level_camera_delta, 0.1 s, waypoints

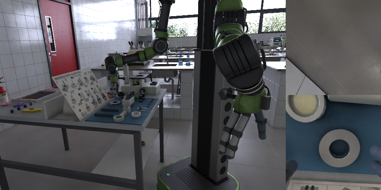R -213 359 1353, 0 100 -1, -10 -1 -100, 98, tips 0 -58 145, 12 57 147, -12 57 147. L 256 263 449, 0 100 0, 87 0 50, 126, tips 0 75 145, 12 -74 147, -12 -74 147. Base. Camera 438, -1 27 96, 100 4 0

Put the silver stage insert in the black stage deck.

R495511489499499500501t500499500i500501500m500501500 L501500501500500500500 B500500500
